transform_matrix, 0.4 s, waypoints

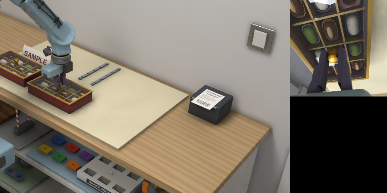R 428 -93 950, 0 0 -100, 100 -1 0, 17. Camera -643 -1139 1850, 71 45 -54, 58 -81 8
matrix: 0.010 1.000 -0.003 0.428 1.000 -0.010 0.003 -0.093 0.003 -0.003 -1.000 0.950; gripper: 0.017

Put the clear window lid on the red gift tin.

matrix: 0.002 1.000 -0.002 0.428 1.000 -0.002 0.007 -0.093 0.007 -0.002 -1.000 0.947; gripper: 0.030
